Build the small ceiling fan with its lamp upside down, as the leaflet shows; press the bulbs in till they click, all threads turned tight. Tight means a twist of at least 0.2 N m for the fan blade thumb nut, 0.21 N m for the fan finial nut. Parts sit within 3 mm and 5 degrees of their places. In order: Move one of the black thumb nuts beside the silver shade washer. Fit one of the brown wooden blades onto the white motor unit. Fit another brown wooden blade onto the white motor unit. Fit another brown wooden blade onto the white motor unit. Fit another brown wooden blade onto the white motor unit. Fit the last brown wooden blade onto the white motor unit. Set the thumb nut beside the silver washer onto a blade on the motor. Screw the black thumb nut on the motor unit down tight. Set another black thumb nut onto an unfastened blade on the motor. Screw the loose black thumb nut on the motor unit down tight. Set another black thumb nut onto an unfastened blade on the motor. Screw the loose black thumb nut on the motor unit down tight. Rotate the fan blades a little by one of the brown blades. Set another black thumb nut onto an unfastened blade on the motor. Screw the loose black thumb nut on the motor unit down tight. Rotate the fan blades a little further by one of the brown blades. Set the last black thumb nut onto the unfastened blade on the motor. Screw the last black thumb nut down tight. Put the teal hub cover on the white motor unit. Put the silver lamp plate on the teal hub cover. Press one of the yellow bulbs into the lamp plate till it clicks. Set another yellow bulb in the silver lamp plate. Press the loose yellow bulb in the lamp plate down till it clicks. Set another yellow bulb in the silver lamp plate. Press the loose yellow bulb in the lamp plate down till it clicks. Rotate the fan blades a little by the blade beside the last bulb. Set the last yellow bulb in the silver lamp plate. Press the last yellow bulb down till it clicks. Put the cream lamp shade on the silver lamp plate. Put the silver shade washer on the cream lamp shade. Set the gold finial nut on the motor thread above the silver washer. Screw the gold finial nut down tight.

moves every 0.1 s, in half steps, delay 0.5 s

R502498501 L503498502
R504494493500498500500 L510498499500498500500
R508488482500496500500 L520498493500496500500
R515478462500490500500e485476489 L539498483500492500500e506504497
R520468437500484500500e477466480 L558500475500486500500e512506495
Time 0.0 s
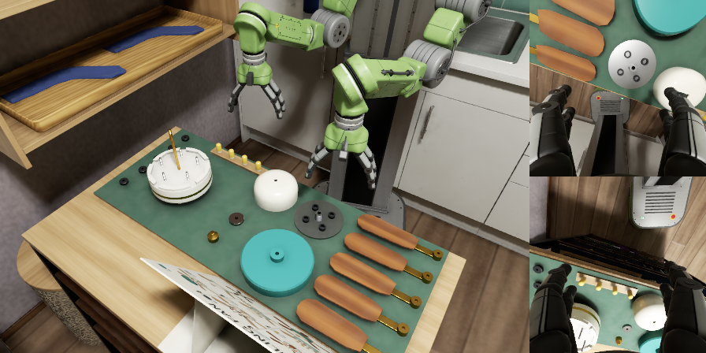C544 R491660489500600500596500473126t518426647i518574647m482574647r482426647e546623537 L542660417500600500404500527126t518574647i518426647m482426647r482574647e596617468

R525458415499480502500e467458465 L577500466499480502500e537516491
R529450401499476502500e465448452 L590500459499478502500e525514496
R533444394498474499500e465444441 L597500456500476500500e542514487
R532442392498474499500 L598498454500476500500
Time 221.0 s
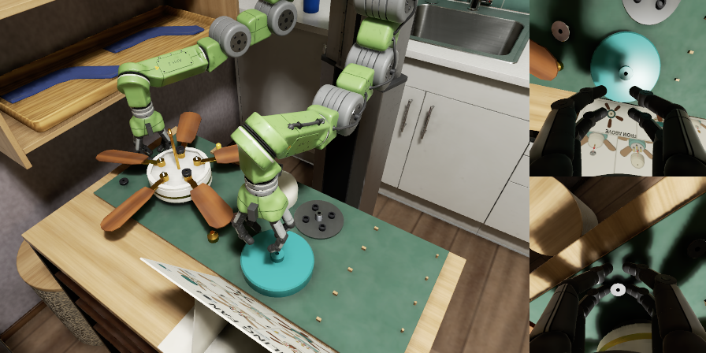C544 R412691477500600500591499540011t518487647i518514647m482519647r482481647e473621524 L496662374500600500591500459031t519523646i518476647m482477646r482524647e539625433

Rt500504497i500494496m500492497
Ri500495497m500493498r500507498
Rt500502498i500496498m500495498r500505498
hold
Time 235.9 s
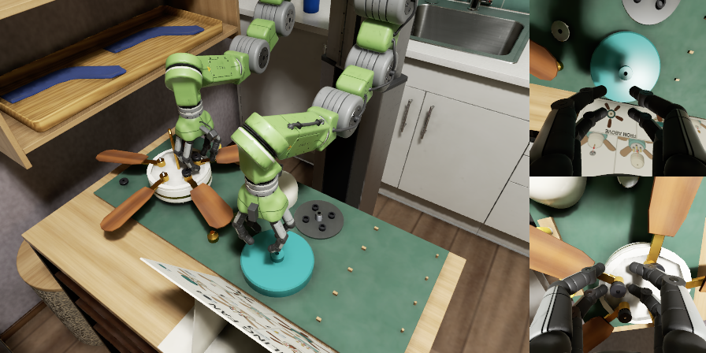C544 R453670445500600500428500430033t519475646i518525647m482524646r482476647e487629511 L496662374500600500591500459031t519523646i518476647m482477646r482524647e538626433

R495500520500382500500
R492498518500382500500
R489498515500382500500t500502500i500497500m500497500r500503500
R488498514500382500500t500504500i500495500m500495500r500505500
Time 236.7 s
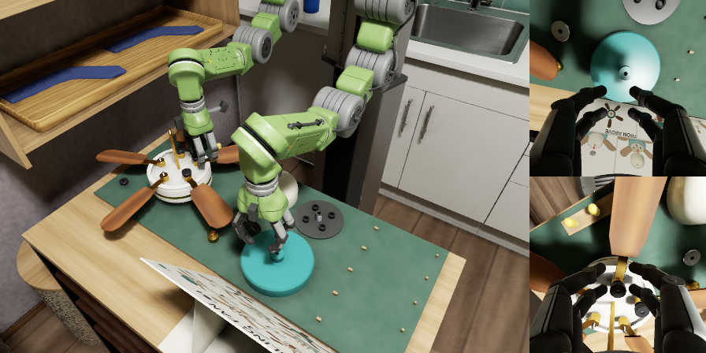C544 R454670451500600500561500420031t519476646i518524647m482524647r482476647e489624517 L496662374500600500591500459031t519523646i518476647m482477646r482524647e538626433

R514500496502590501500t500506497i500489495m500488495r500512495
R516500493502614501500t500516493i500476488m500473487r500527487
R515498490499618502500t500526487i500465479m500461477r500539477
R511496488499618502500t500521489i500471482m500460476r500541475
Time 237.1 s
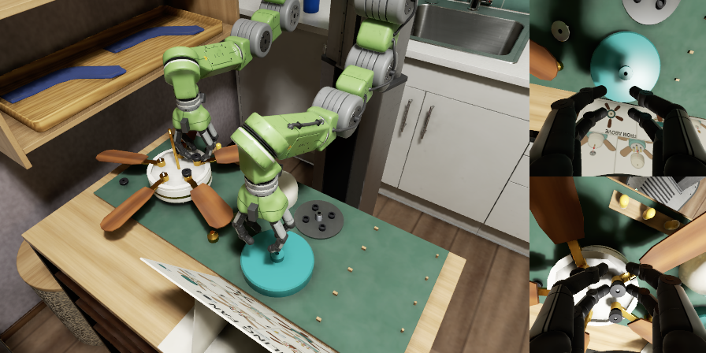C544 R451670452501600500598499482022t519480646i518519647m482520647r482480647e489619518 L496662374500600500591500459031t519523646i518476647m482477646r482524647e538626433

R507496488500618500500t500514492i500480488m500464479r500538478
R503496486500618500500t500507496i500490495m500472486r500529486
R502496485499618502500t500501499i500499500m500480492r500520492e490514481
R496496486499618502500t500494502i500508504m500490497r500511497e490510481 Le498494499
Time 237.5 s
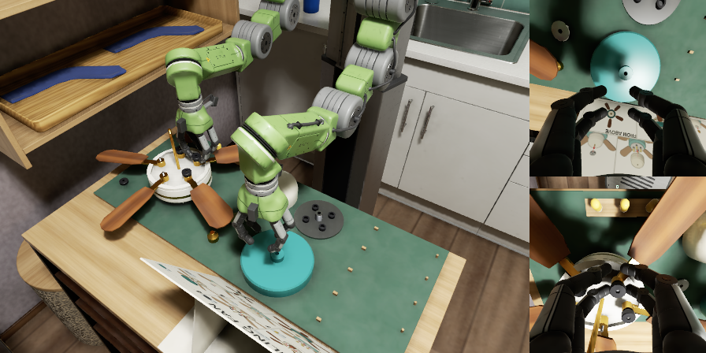C544 R453670451501600501576500435003t519488643i518507642m482517646r482482646e489622517 L496662374500600500591500459031t519523646i518476647m482477646r482524647e538626433

R494496487500610500500t500491503i500513505m500495499r500506499e491508483
R495498493500574500500t500491503i500514505m500498499r500503499
R500498500498526499500t500491502i500514503m500502500r500498499
R505498507497462501500t500492501i500513502m500505500r500495500
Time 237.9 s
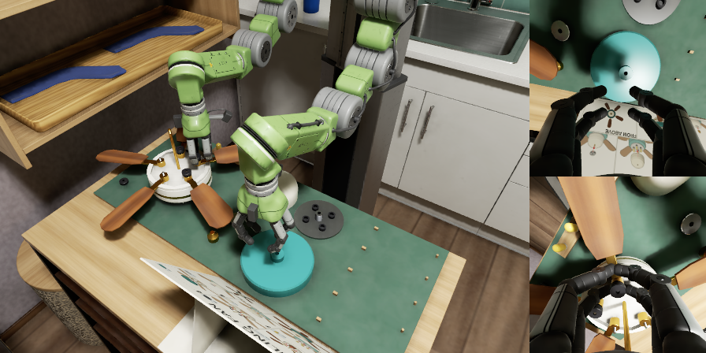C544 R454670448501600501499501400000t519491642i518501640m482517646r482483646e489627514 L496662374500600500591500459031t519523646i518476647m482477646r482524647e538626433

R508498514499410502500m500505500r500495500
R508498518500386500500i500505501
R504500521500382500500
R499500522500382500500t500501500
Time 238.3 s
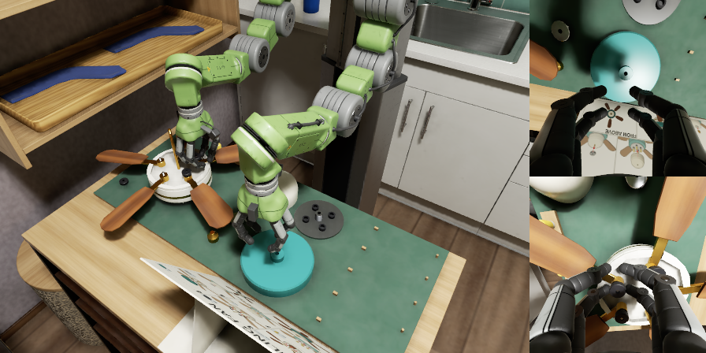C544 R453670445501600501432501427014t519483645i518512645m482518646r482481647e487628510 L496662374500600500591500459031t519523646i518476647m482477646r482524647e538626433

R495500520500382500500i500499500
R492498518501382498500
R490498517500382500500t500502500i500497500m500497500r500503500e499474511
R488498514500382500500t500504500i500495500m500495500r500505500
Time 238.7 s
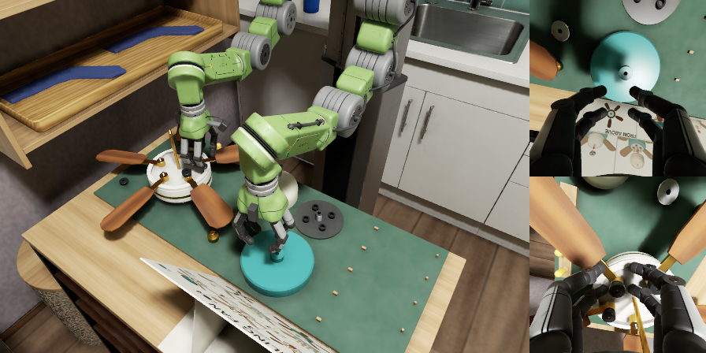C544 R455670447500600500477500403033t519475646i518524646m482523647r482476647e488627513 L496662374500600500591500459031t519523646i518476647m482477646r482524647e538626433

R487500511500390500500i500495500r500505500
R491500508500428500500t500504500i500494500m500495500r500505500
R496498502500476500500t500504500m500496500r500501500
R505498499500538500500t500504501m500499500
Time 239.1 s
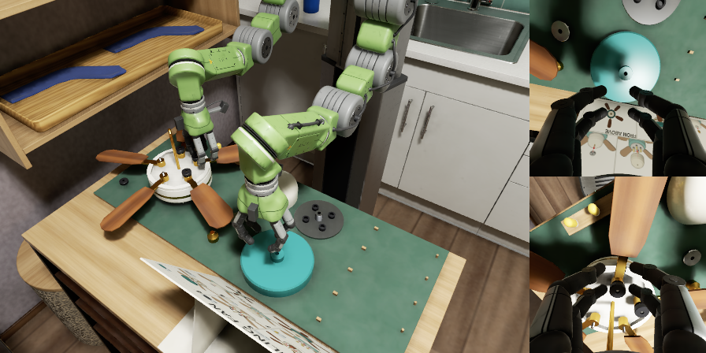C544 R454670451500600500561500420033t519476646i518524647m482524647r482476647e489624517 L496662374500600500591500459031t519523646i518476647m482477646r482524647e538626433

R514498496500590500500t500505498i500490496m500489496r500512496
R516500493500614500500t500514493i500476488m500474488r500527488e502520492
R515500490500618500500t500521488i500467481m500464480r500536480e501514489
R511498488500618500500t500515492i500478487m500468483r500533482
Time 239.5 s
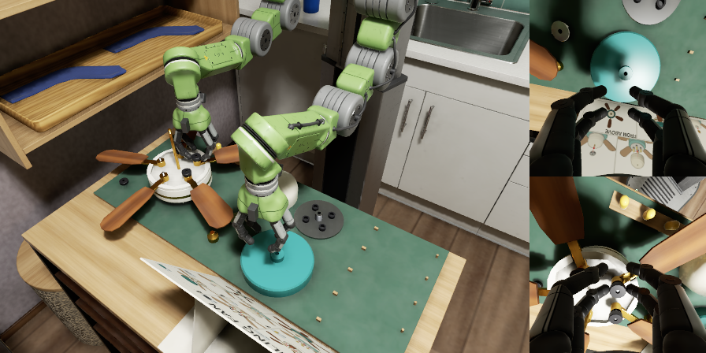C544 R451670453500600500598500482023t519480646i518519647m482520647r482480647e489619518 L496662374500600500591500459031t519523646i518476647m482477646r482524647e538625433

R508496486500618500500t500508496i500489494m500473486r500528486
R503496486500618500500t500501500i500499500m500482493r500519493
R502498485499618502500t500494502i500508504m500492497r500509497
R496498486499618502500t500490503i500513505m500497499r500504499
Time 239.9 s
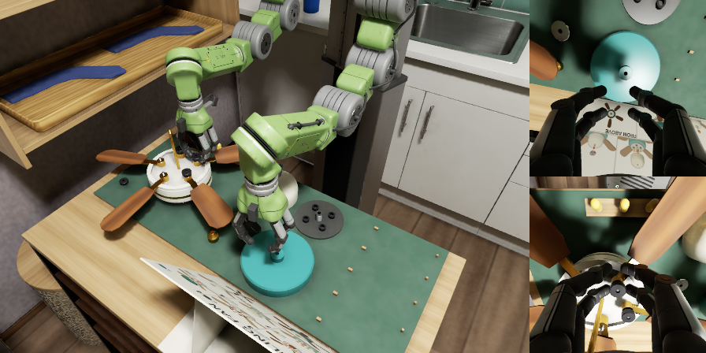C544 R453670451501600500576500436003t519488644i518507643m482517646r482482646e489622518 L496662374500600500591500459031t519523646i518476647m482477646r482524647e538626433

R495498488500610500500
R495498493500572500500t500494501i500509502m500499499r500502499
R498498499500524500500t500495501i500509502m500502500r500498500
R504498509500462500500t500494501i500510501m500506500r500495500
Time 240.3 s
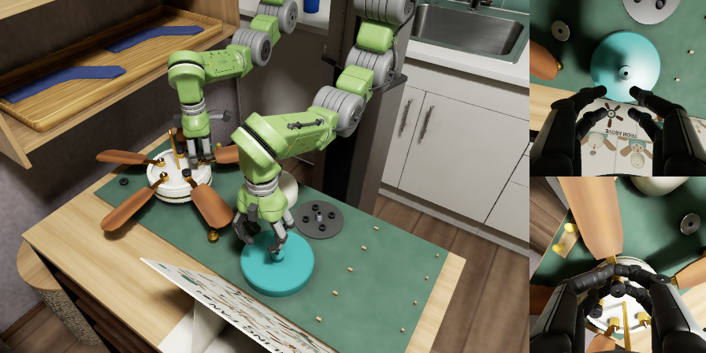C544 R454670448501600501499501400000t519491643i518502640m482517646r482482646e489626514 L496662374500600500591500459031t519523646i518476647m482477646r482524647e538626433

R509498517498410499500i500508501r500495500e507484516 Le498502499
R510500519498386499500t500498501
R504498521500382500500
R500500521500382500500
